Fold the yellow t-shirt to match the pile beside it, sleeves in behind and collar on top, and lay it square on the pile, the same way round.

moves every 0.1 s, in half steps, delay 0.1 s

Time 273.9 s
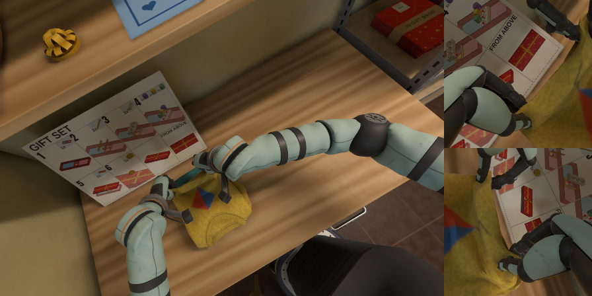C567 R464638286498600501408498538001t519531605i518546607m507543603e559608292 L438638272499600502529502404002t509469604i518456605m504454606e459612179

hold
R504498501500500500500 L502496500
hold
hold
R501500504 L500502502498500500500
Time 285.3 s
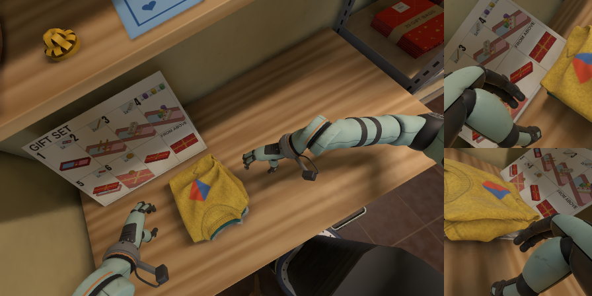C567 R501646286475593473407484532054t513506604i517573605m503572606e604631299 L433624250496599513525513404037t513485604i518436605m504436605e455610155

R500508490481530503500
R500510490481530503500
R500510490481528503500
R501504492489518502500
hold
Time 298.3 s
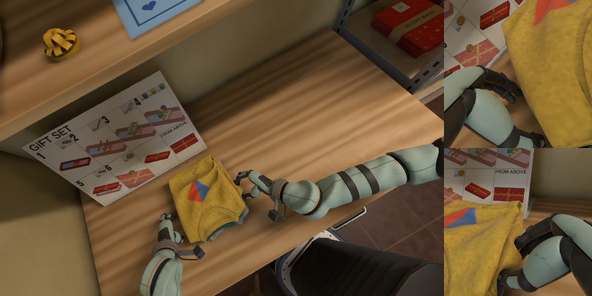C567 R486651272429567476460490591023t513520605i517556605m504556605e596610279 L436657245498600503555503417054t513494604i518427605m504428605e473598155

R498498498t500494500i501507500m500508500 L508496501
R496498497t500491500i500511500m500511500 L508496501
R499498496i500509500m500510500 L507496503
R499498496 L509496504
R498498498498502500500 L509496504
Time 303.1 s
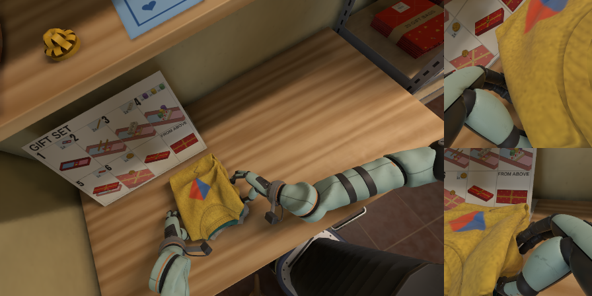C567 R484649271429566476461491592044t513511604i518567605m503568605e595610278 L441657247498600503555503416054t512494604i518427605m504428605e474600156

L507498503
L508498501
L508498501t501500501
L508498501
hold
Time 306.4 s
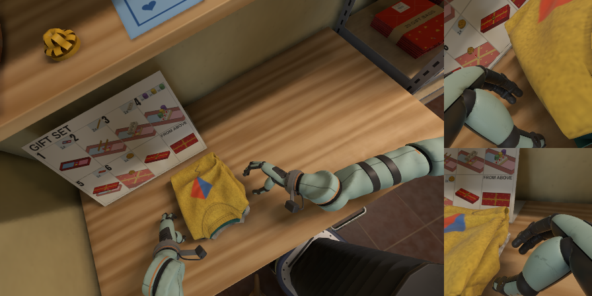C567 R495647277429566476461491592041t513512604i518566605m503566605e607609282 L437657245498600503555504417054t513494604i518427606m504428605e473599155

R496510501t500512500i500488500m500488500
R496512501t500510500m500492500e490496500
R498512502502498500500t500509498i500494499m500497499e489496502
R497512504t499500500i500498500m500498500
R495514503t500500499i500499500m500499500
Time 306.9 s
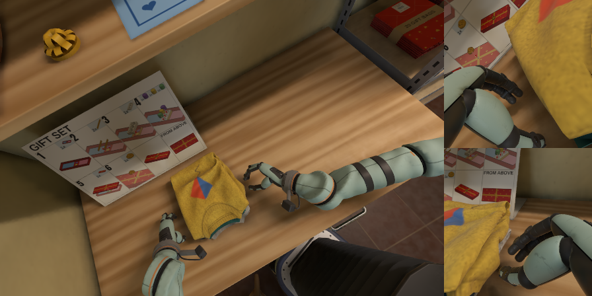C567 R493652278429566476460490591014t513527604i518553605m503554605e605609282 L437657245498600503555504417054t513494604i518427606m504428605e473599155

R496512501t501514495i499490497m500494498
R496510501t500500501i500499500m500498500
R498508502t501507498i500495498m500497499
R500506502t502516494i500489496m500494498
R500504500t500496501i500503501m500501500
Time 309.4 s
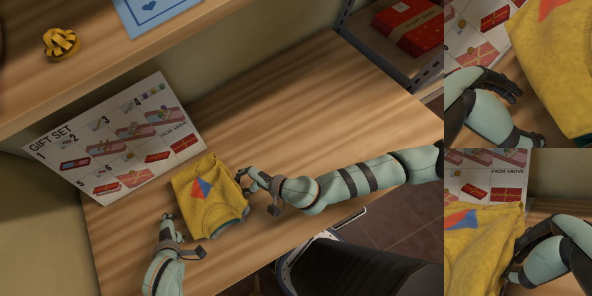C567 R485651275429566476461491591013t513527604i517552605m503552605e597610278 L437657245498600503555504417054t513494604i518427606m504428605e473599155

R493494495
R493492495
R493492495
R493494495
R491496494
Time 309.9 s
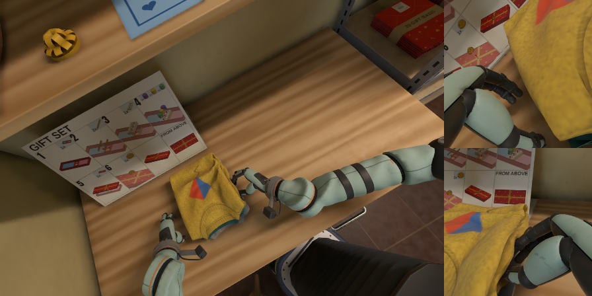C567 R482650274429566476461491591013t513527604i517552605m503552605e594609278 L437657245498600503555504417054t513494604i518427606m504428605e473599155

R491496492
R493494493
R493494495t500500501
R491496494
R493498495
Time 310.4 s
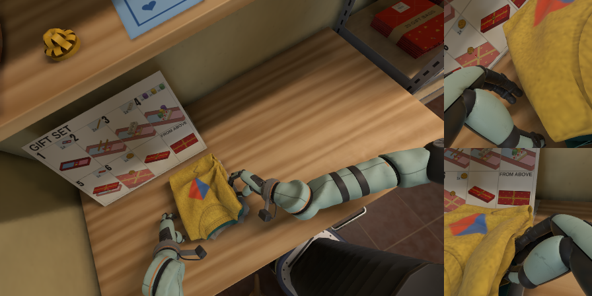C567 R480649272429566476461491592013t513526605i517552605m503551605e591609276 L437657245497600503555504417054t513494604i518427606m504428605e473599155

Rm500501501
hold
Rt500500499
Rm500502501
R502496498 L504496501
L506498501
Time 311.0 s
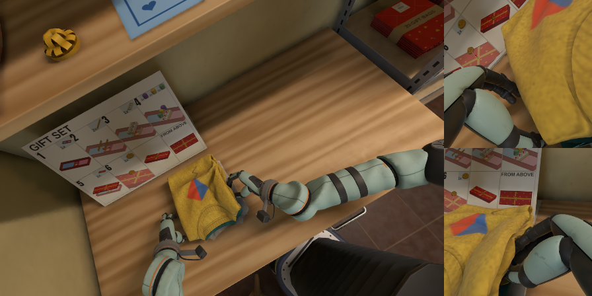C567 R479649272429566476461491591013t513527604i517552605m504552605e591609276 L438656245498600503555504417054t513494604i518427606m504428605e473599155

R502494500 L508500501
L509498504
R502494500502500500500 L509498504
R502494498m500499499 L507498503
R502494498 L506498501
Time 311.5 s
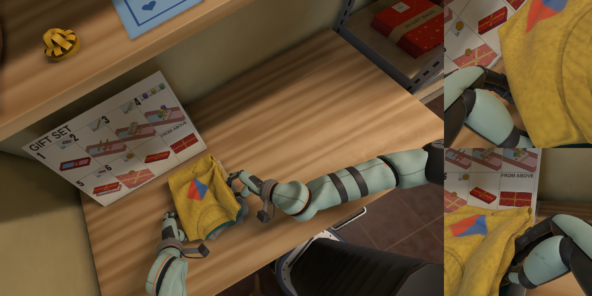C567 R479649272429566476461490591013t513527604i517552605m503553606e591609276 L439657246498600503555504417054t513494604i518427606m504428605e474600155

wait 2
Rt500504499i500498499m500499500
Rt501510497i500494498m500497499 L506498501
Rt501515495i500491497m500495498 L508498501
L508496501498500498500t501500500
Rt501507498 L509496504
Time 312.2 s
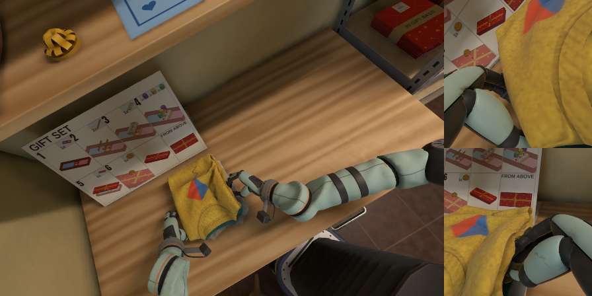C567 R479649272429566476461490591000t513536601i518547603m504549604e591609276 L440657246498600503555504416054t512494604i518427606m504428605e474600156

Rt501501500i500498500m500500501 L509498504
Rt501498501i500499500m500501501 L507498503t502500501
Rt500496501i500500501 L509496504
Rt500496502m500501501 L509496504
Rt500496502i500501501 L507498503
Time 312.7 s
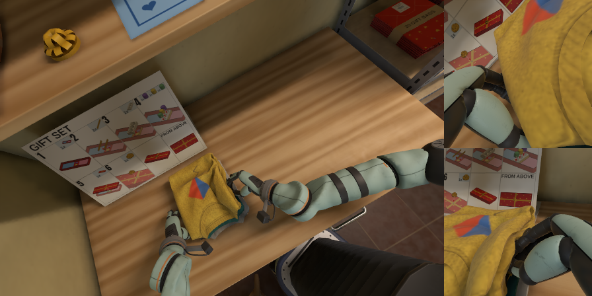C567 R479649272429566476461490591000t513535602i518547604m504548604e591609276 L442657247499600502555503416054t513495605i517427606m504428605e475600157

Rt500496502 Lt501499500
Rt500498501i500501500
Lt501499499
Rt500499500 Lt501501499i501498499m500497500
R506498501t500498500i500502500m500501500 L500496498t501504499i501496499m500496500
R509500504t500494501i500506501m500505501 L495496495t501505500i501495499m500496500
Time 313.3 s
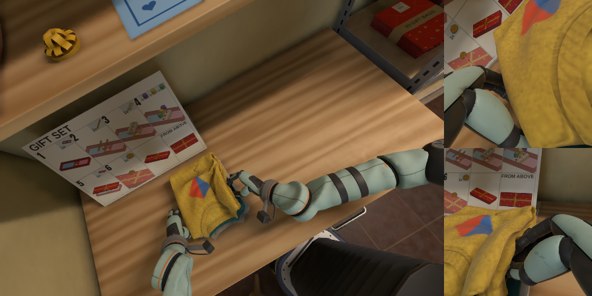C567 R480649272429566476461490591005t513531604i518548605m503549605e591609276 L442657247499600503555503416056t513495604i518426605m503426605e475600157

R513500506t500490501i500510501m500509501 L489496492i500496500
R517498507t500489500i500510500m500510500 L486494489t499502500i500499500
R519498510t500492500i500507500 L486494489t499500500
R521498510m500503500 L486494489
R522496510m500501500e515492517 L487492492500498502500
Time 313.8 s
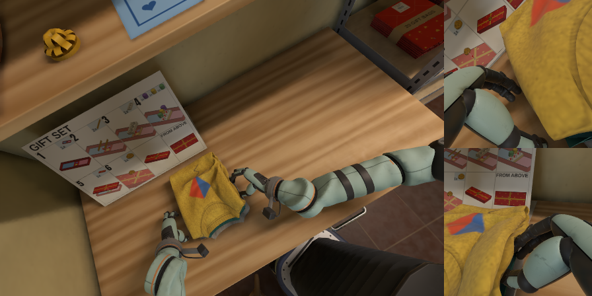C567 R484649274429566476461490591027t513520604i518559605m503560605e596610278 L438657245499600503555503416063t513499604i518423605m503424605e474599155

R524496513e517492517 L489490492
R524496511500498500500 L491488492
R524496511 L494486491
R523496508 L494484491
R523496508500498498500 L495482493
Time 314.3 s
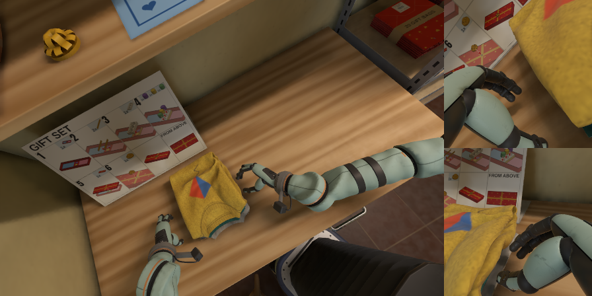C567 R490649277429567476460490591028t513519604i518560605m503560605e602609282 L435654243498600502556503417063t513499604i518423605m503424605e472597154

R521492508503498494500 L495478493
R519488506503498494500 L495474493
R519484506503496494500 L497474493
R518480503503496494500 L499474496
R516480503503496494500 L501474496
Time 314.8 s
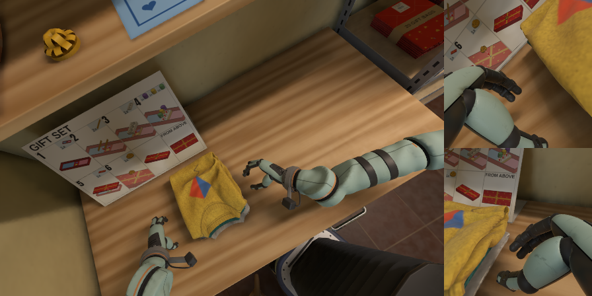C567 R495646279434571476457490590028t513519604i518560605m503560605e606606286 L433648241498600502556503417063t513499604i518423605m503424605e470595151

R516480503503496494500 L501474496
R514482503503498496500 L503476496
R510482500503498496500 L503478496
R506486499 L502484498
hold
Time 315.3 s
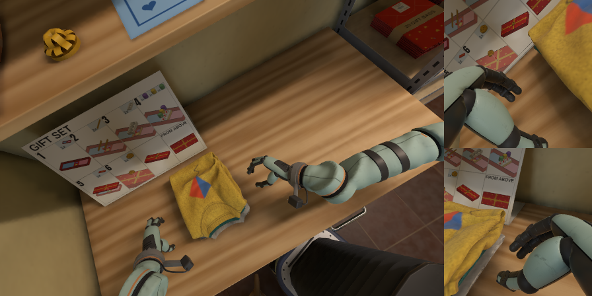C567 R498642279437574476455490588028t513519604i518560605m503560605e607603289 L434643241498600502556503417063t513499604i518423605m503424605e469593150

R502498500
L500496498
Lt500499500i499501501
R507490497502500498500t500494500i500506500m500506500e497490507 L503490496502502500500t500505500i499495501m500495500
R513482496503498494500t500488500i500512500m500512500 L505484493t500510500i500490500m500489500
R518478493506496491500t500483500i500517500m500517500 L508476487t500512499i500489499m500487500
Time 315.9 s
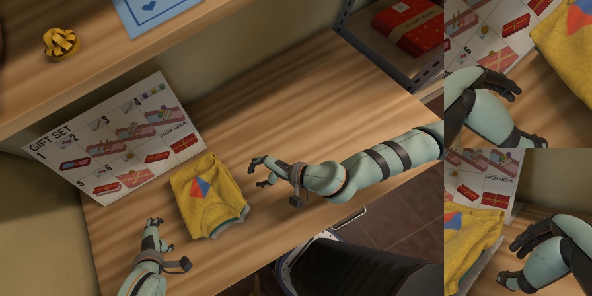C567 R499641279438575477454490588037t512515605i518564605m503564605e608601291 L434642240498600503555504416071t513503604i518418606m503419605e469593148

R522474492508496487500t500481500i500518500m500518500 L509472485502502500500m500491500
R524468490508496487500t500481499i500517500m500518500 L507468483i500497499
R526466491507496485500t500486499m500514500 L507466483500502500500
R526464491509496483500i500508499 L508464481502502502500
R526462491509496483500 L510462481502504500500
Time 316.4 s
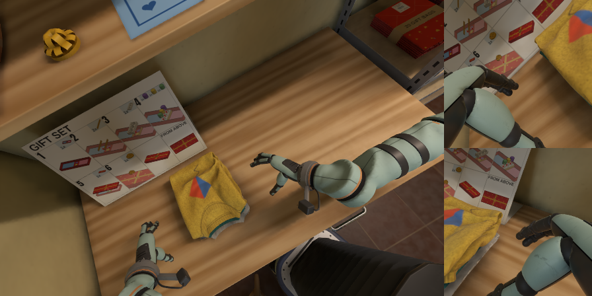C567 R505634277448583480450489586081t512492604i518586605m503587606e609595295 L435635236497600504554505416081t513510603i518413605m503411605e467589142

R528462489509494483500e494470519 L510462479502504500500
R530460489511494484500e492468519 L510460479
R530460489512494482500 L510460479502502500500
R528462489510496481500 L510460479502504500500
R527464489509496483500 L510462481
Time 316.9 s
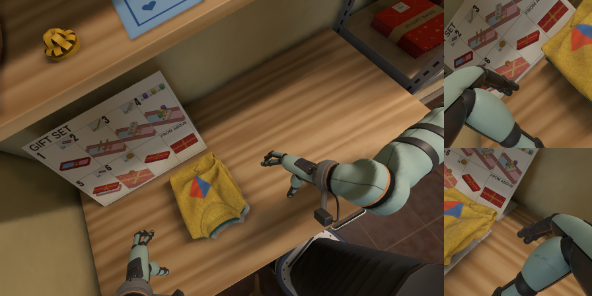C567 R513624275463592487444489582081t512490603i518588605m503589605e607588299 L437625231496600506551507414081t513511603i518414605m503410605e465584135

R527464489509496483500 L508462481500502500500
R524464490509496485500 L507466483502502500500
R524468492508496487500 L509468485502502500500
R522472492506496487500 L507470485
R518476493506496489500 L506476487500502500500
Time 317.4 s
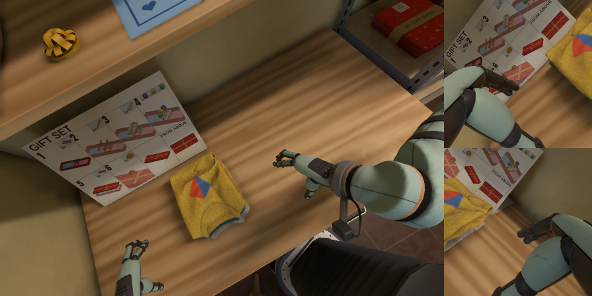C567 R521615272478597494439491579081t512490603i518588605m503589605e604583302 L439615226496600508550509414081t513511603i518414605m503410605e464579129

R513484496505498493500 L505484493
hold
hold
hold
R502496498 L502496498
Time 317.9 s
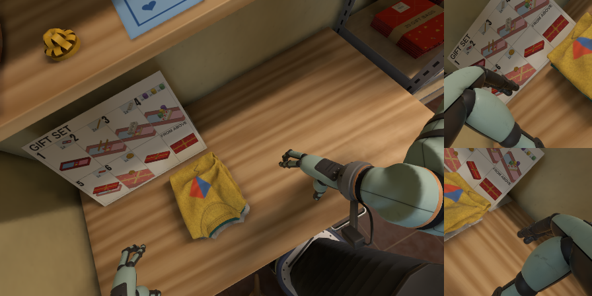C567 R522613272481598496438491578081t512490603i518588605m503589605e603581302 L439613225496600508549509413081t513511603i518414605m503410605e464578128

hold
hold
hold
hold
hold
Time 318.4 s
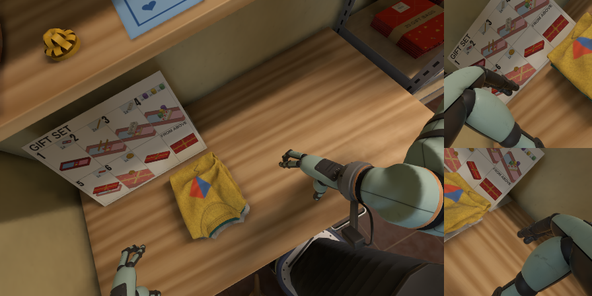C567 R522613272481598496438491578081t512490603i518588605m503589605e603581302 L439613225496600508549509413081t513511603i518414605m503410605e464578128

hold
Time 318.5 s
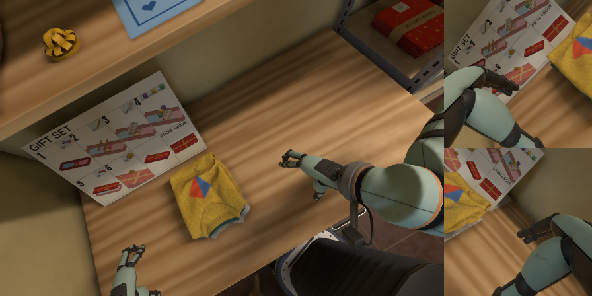C567 R522613272481598496438491578081t512490603i518588605m503589605e603581302 L439613225496600508549509413081t513511603i518414605m503410605e464578128

hold
hold
hold
hold
hold
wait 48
done
